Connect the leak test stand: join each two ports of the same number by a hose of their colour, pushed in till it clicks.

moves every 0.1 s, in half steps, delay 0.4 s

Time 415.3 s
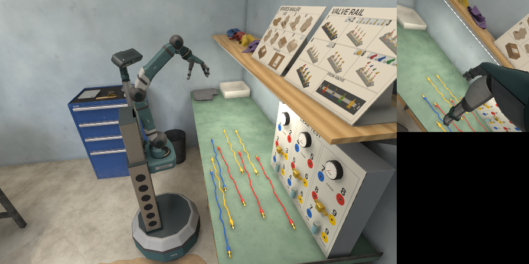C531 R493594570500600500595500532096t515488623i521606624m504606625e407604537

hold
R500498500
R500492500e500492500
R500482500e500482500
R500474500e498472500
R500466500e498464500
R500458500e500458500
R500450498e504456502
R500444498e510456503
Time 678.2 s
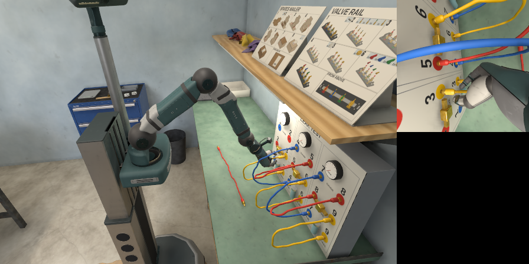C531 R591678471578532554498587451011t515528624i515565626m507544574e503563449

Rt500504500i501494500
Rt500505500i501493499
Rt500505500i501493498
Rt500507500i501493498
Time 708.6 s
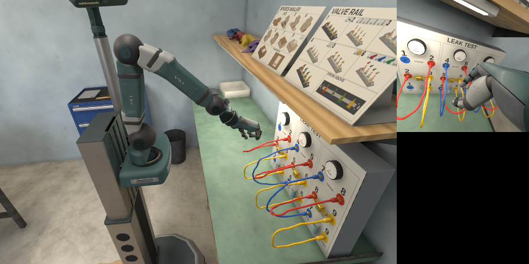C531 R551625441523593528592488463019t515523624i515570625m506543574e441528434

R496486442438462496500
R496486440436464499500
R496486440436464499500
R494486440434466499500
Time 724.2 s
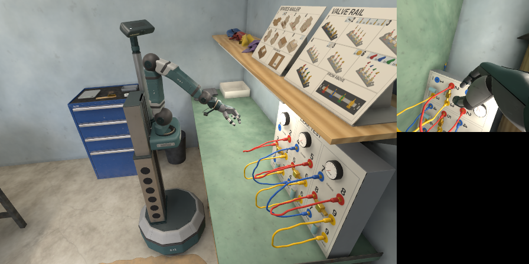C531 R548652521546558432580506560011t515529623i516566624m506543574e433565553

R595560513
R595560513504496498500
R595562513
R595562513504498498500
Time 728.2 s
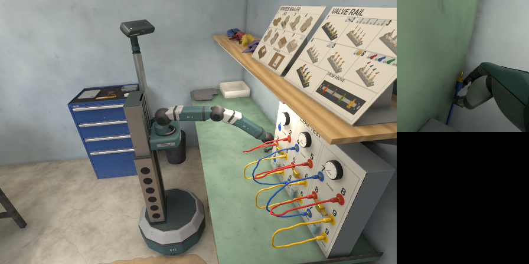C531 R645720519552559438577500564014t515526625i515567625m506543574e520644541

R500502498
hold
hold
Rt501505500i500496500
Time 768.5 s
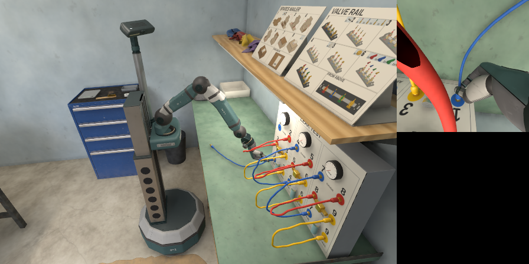C531 R593704502588522458489596527000t524545620i516561626m506544567e499596534

R490502499500502500500
R482504497
R480502495
R486502495
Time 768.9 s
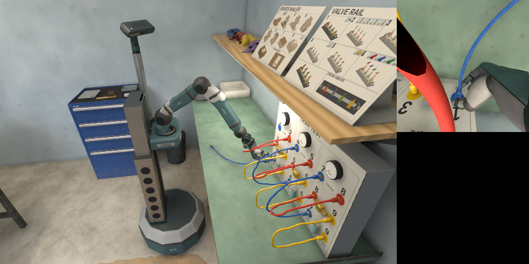C531 R594704502588521458490596526020t513522624i515570625m507544574e499596534

hold
R498500500
R500500504
hold
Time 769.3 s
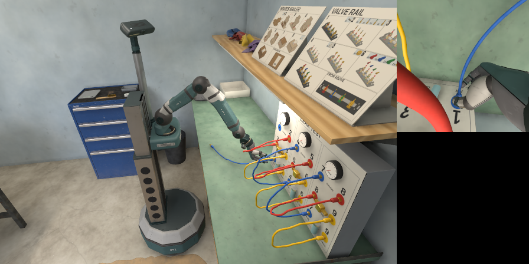C531 R591705501588521457490596527017t515525624i515569625m507544574e498595534

hold
hold
R500498498t500504500i500495500
R498496498
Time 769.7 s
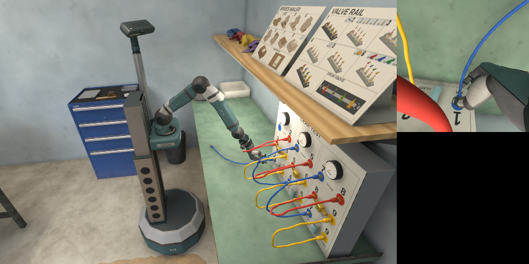C531 R590705501588521457490596527017t515525624i515569625m507544574e498595534

Rt500504500i500494500
Rt500504500i500494500
Rt500504500i501494500
Rt500504500i501494500
Rt500504500i501494500
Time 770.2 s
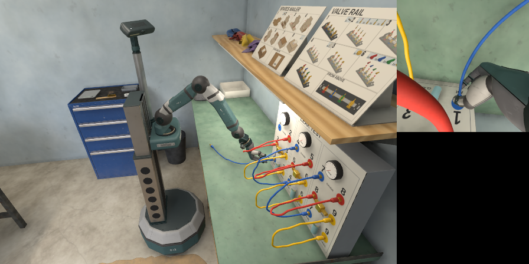C531 R590705501588521457490596527011t515528624i515565626m507544574e498595534

Rt500504500i501493500
Rt500504500i501493499
Rt500504500i501492498
Rt499504500i500497499
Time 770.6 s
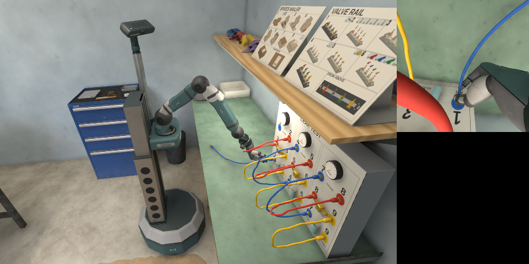C531 R589705501588521457490596527004t515532624i516559626m507544574e498595534

Rt499504500
R506498500t500505500
R508500499t500505500
R514500501t501509497i502486496
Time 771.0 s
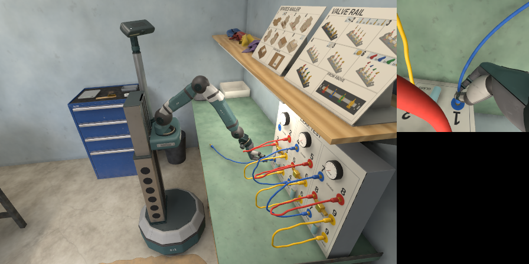C531 R589705501588521457490596527000t516537624i516556626m507544574e498595534

R520500503t503526488i506468486m500500498
R524500504500498500500t506540475i510453471m500500497
R530498504t507545471i512451466m500500497
R534496504m500500497
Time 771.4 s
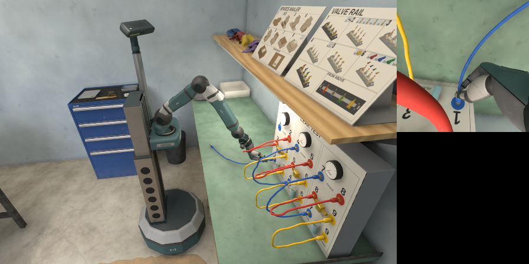C531 R589705501588521457490596527000t515540625i516558627m507544574e498595534

R536496503i511451466m500500497
Rm500500497
R532498502498498496500m500500497
Rm500500497
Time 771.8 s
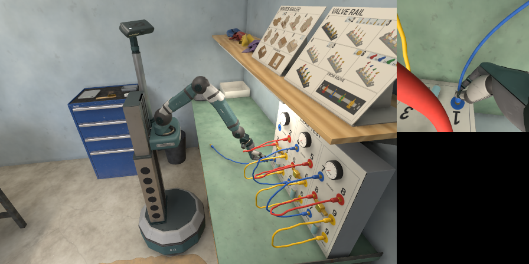C531 R591705501587522457489596527000t516540624i516557627m507544571e498596534

R532498502m500500497
Rm500500497
hold
R532498504m500501498
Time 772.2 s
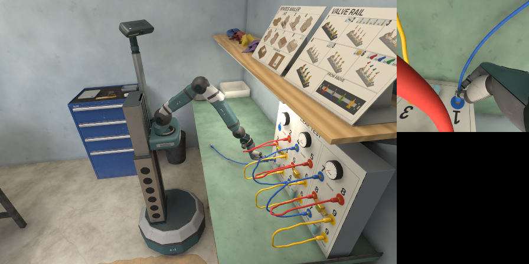C531 R591705502587522457489596527000t516541624i516557627m507544568e499596534

R534498504
R536498505
R538496505
hold
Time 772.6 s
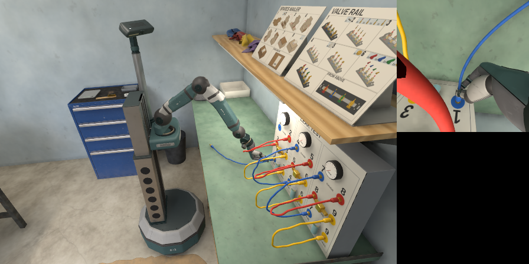C531 R591705501588522457489596527000t516542623i516557627m507544564e499596534

hold
R540498503
R542496505
R542496505
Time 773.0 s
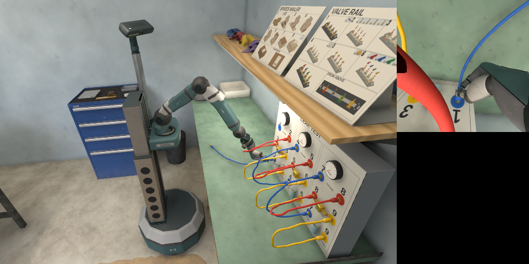C531 R592705502588522457489596527000t516542623i517557627m507545563e499596534

R544496505
hold
hold
R546496505498496496500
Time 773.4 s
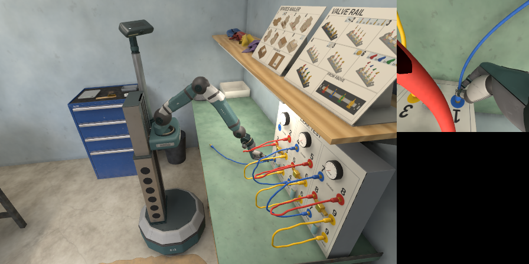C531 R592705502588523457489595528000t516542623i517557627m507545563e499596534

R548496505
R550498504
R551500506t503536478i510449469
Rt501530483i509452473
Rt500526486i508456477m500500501
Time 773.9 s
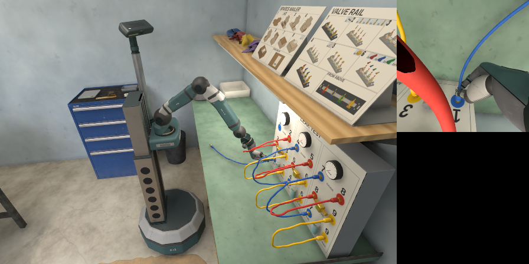C531 R592705502588523457489596527000t517543623i517558627m507545563e499596534

Rt499522490i506460482
Rt498518492i505465485m500499502
Rt497513495i504470489m500499503
Rt496509497i503475491m500499503
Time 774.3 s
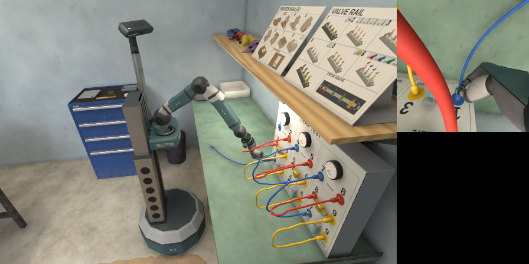C531 R593704502588522458489596527000t520546621i516561628m507545563e499596534

Rt495504499i501481494m500500503
Ri502481494m500500503
Rt492505500i503480494
Rt492506499i504479493
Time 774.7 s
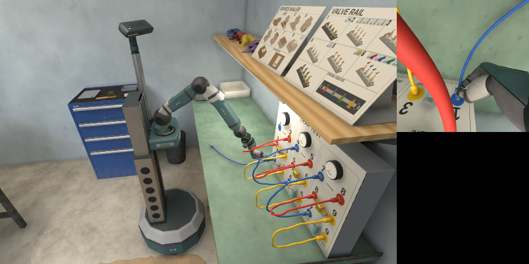C531 R593704502588522458489596527000t521545622i517561628m507544565e499596534

R544500503
R546500505t492507498i504477492
R548500505t491508498i502475491
R550500502i501474491
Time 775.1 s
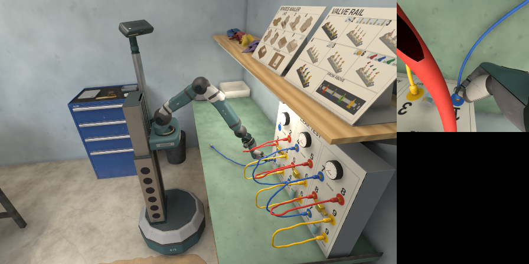C531 R593704502588523458488596527000t525546621i515560627m507544568e500597534

Rt488509498i498473490
Rt488510497i497472489
Rt490510497i502470489m500500499
Rt491511496i504470488
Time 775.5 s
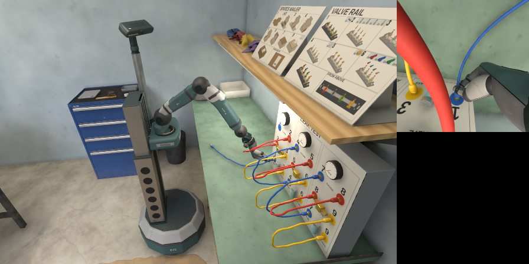C531 R594704503588523458488595527000t529547621i522561628m507544569e500597535

Rt491512496i504468488
Rt492513495i505468487
Rt492514494i506467486
Rt492515494i505466486m500500499
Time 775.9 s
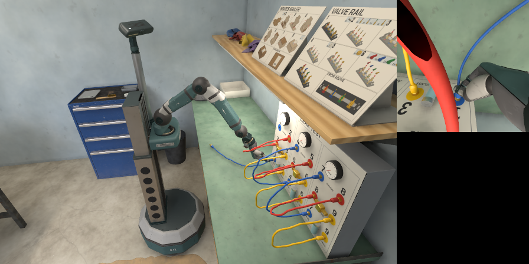C531 R594704502588524458487595527000t527548621i516561628m507544569e500597534

Rt495515494i506465485
R540500505t494510496i505470488m499500500
R524500502t492494501i502487495m500500503
R514500501500500494500t489478504i499509499m500500506
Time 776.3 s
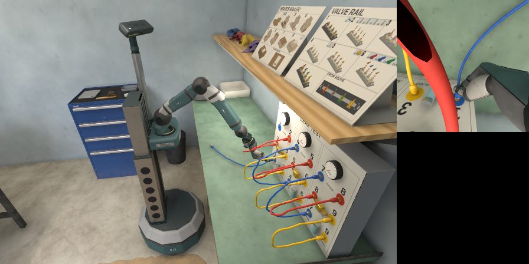C531 R594704502588524458487595527000t527548621i516561628m507544568e500597534

R506500502t489473504i499511497m500500502
R504502502500500496500t488471504i499512497m500500502
R496502504t496486501m500500502
R494498504t499496500i500503500
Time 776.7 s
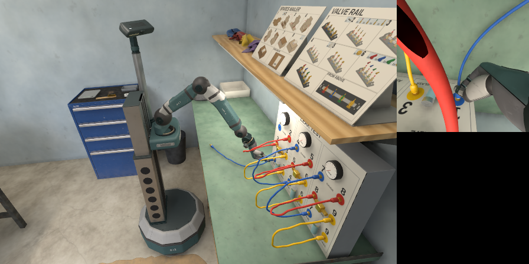C531 R594704502588523458488596527000t526547620i516562628m506544569e499596534

R492498507i500499501m500500502
R483496515500498500500t501502500
R468490530500496500500
R443482542500496500500
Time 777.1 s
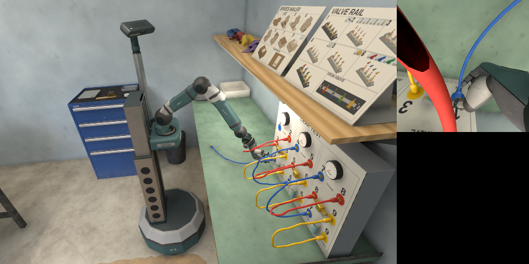C531 R594704502588521458490596527024t514520624i515573624m506544572e499596534

R413478546500496500500
R392480526500500500500
R383484494500506500500
R384490470500512500500
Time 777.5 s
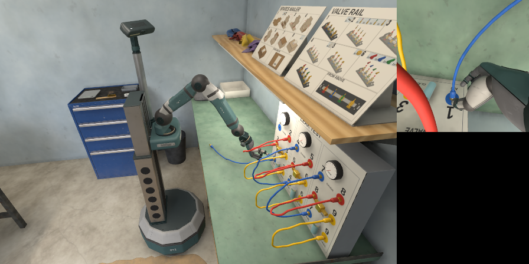C531 R589703507589521459489596526022t515521624i515573625m506544574e497593536

R383492462500514500500
R394492472500514500500
R409492482500510500500
R433494491500508502500
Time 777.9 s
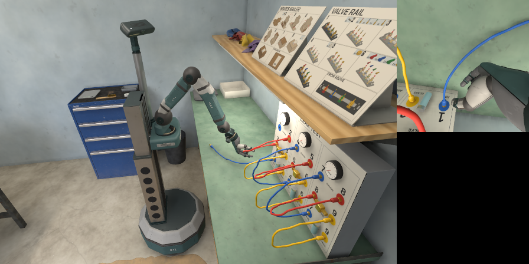C531 R567699510588521458490596526022t515521624i515573625m506544574e486583539

R455496493
R478498496
R492500497500502500500
R498500498
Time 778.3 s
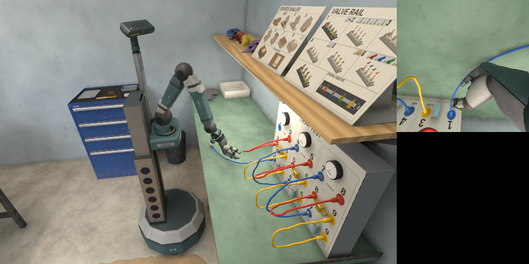C531 R546697505585521451492596527022t515521624i515573625m506544574e476577538

hold
hold
R502496500
R502490500e500490500
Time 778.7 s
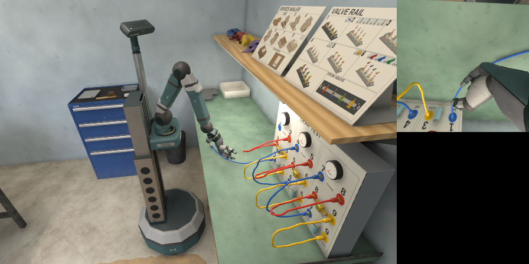C531 R542697505584521449492596527022t515521624i515573625m506544574e473575538

R500480500e502480500
R500470500e502470500
R500462500e500462500
R500452500e496454502
R500444500e490448505
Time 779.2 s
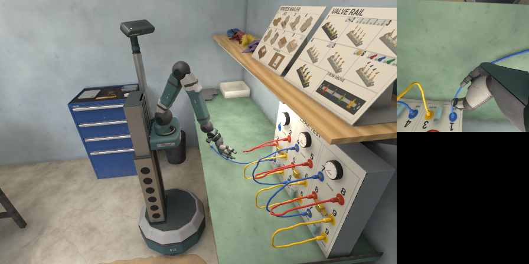C531 R542696504583521449492596528022t515521624i515573625m506544574e472574538

R500446500e492450503
R500454500e498454500
R500458500e502458500
R500458500e500458500
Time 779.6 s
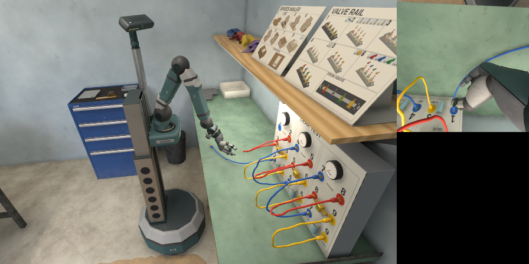C531 R542689504583521449492596528022t515521624i515573625m506544574e472567538

R500458500e500458500
R500460500e502460500
R500458500e500458500
R500458500e500458500
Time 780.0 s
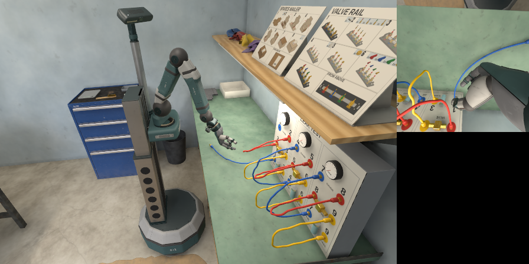C531 R542678505583521449492596528022t515521624i515573625m506544574e471557538

R500458500e502458500
R500458500e502458500
R500456500e500456500
R500458500e502458500
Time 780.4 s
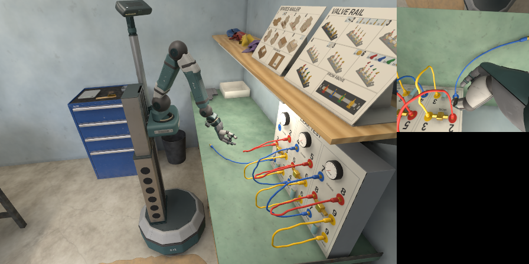C531 R542669505583521449492596528022t515521624i515573625m506544574e471548539

R500458500e502458500
R500458500e502458500
R500454500e498456500
R500456500e502458500
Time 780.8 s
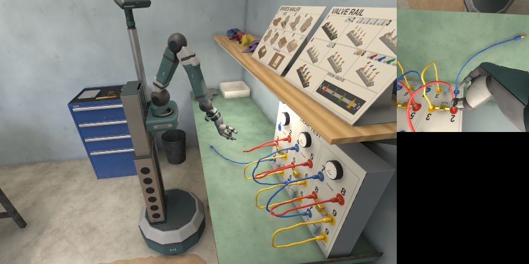C531 R542660505583521449492596528022t515521624i515573625m506544574e471539539

R500456500e502456500
R500456500e500456500
R500456500e500456500
R500460500e504458498
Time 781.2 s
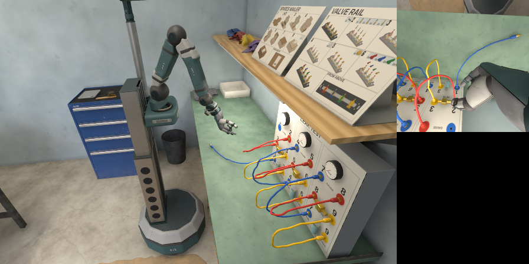C531 R542651505583521449492596528022t515521624i515573625m506544574e471530538

R500466500e512462495
R500478498e512472495
R500488498e508486497
hold
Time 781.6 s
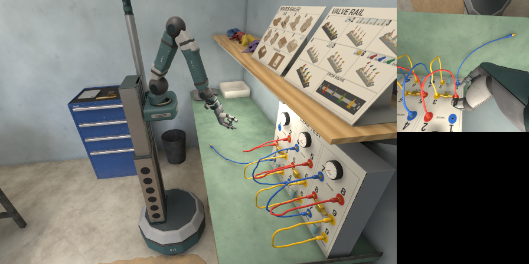C531 R542642505583521449492596528022t515521624i515573625m506544574e471521538

hold
hold
R499520514500498500500t500497500i500503500
R498546528504498498500
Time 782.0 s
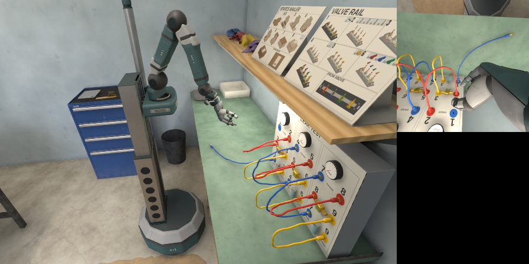C531 R542637504583521449492596528022t515521624i515573625m506544574e473515538

R499572544522514492500
R498586554543534487500
R489590567555546486500
R477586574559548486500
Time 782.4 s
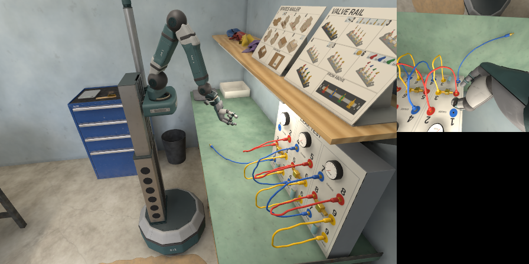C531 R542638505584521450492596528023t515521624i515573625m506544574e474516537

R467584577559550488500
R462584579559550490500
R460582579560550492500
R458578579560550494500
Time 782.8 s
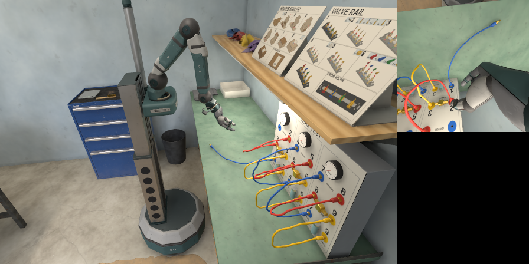C531 R541655515575529440507586550026t515518624i515575625m506544574e490526537

R453574578560550496500
R447568576560550498500
R445564570560552500500
R443564566560552500500
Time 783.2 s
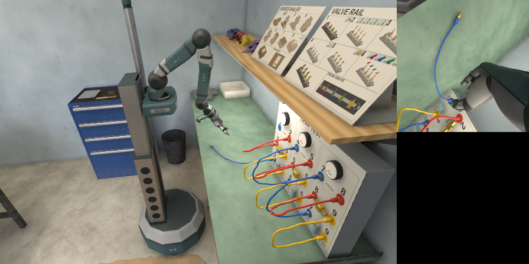C531 R532673530555551433536558573026t515518624i515576625m506544574e503539543

R446564558556552502500
R453564549552550502500
R464560535542542503500
R475556522530530502500
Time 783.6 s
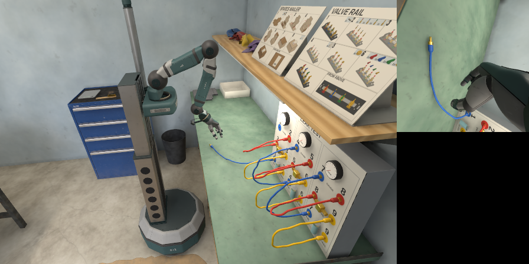C531 R521689545533576444564525572026t515518624i515576625m506544574e513554551

R487544513516516501500
R494530506
R498514502
hold
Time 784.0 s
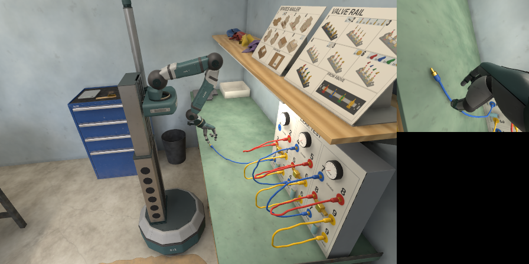C531 R511702555517593467586503551026t515518624i515576625m506544574e519572557

R500500500
hold
hold
R506504506500498500500t500506500i500495500
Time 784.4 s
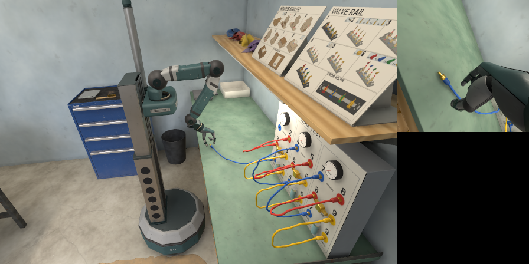C531 R509709557514595472589500545026t515518624i515576625m506544574e520581558

R515510511
R523524514500496500500i500495500
R523534514500496500500t500504500i500495500
R517540511t500504500i500495500
R508540505500498500500t500504500i500494500
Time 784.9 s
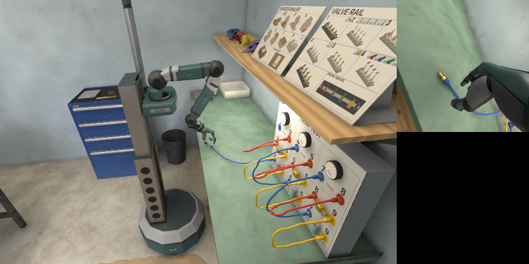C531 R510710558514595472589500546023t515521624i515573626m506544574e520581559

R502530502t500504500i500494500
R500518502t500504500i500494500
R500508502t499504500i500494500
Rt500504500i501494500
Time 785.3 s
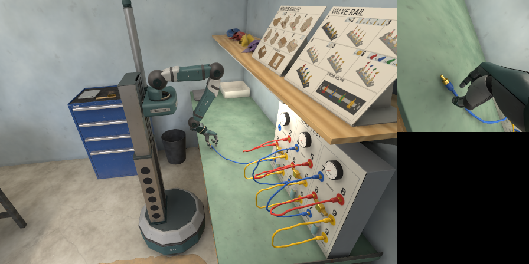C531 R514717560515595473588500548014t515526624i515567626m506544574e520585561

Rt500505500i501493500
R498504498500502502500t500505500i501492499
R500504498506510506500t500505500i501491499
R504504498515520509500t500505500i501490498
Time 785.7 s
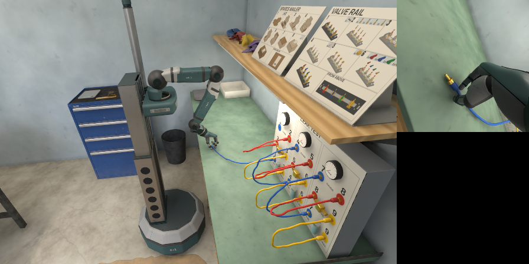C531 R514720560515595473588499548007t515530624i515561626m506544574e521589562

R508504497523534510500t500505500i501490498
R510504495531546512500t500506500i502491498
R512504495535552510500t501503499i501494499
R514504495535554508500t503509497i502490497m500500499
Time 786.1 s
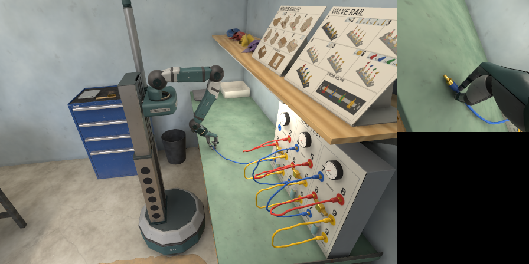C531 R515720561513596475590499544000t515536625i516557627m506544574e521589561

R514506495536554503500t503514496i502486495m500500497
R514506493536554499500t503516495i502486495
R511504491536552495500m500500497
R509504489535552491500m500500497
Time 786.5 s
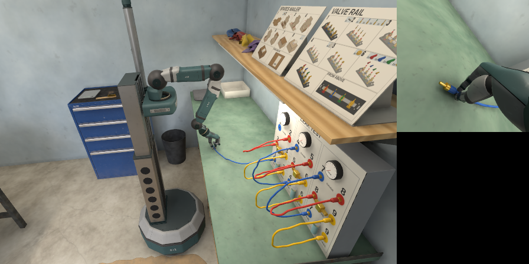C531 R516720561501600495599500514000t513535625i517553626m506544574e521586558

R507506487537552487500m500500497
R505506488537550485500m500500497
R503508490539548479500m500500497
R503508490538546475500m500500497
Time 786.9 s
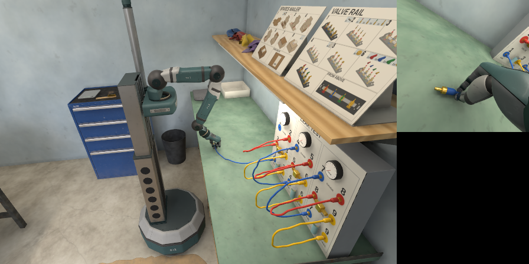C531 R518720560504598519597500477000t513535625i516552626m506544571e521587554

R499510490540542471500m500500497
R499512490540538467500m500500497
R497514492539534463500
R497516492539528461500m500501498
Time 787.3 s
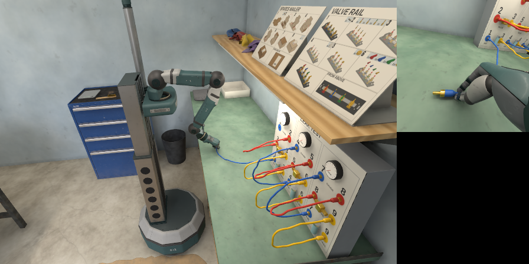C531 R520720559525588539584501446000t513534625i517551626m506544567e521594551

R497514492531522464500
R499512492522514472500
R502510494513508483500t503518495
hold
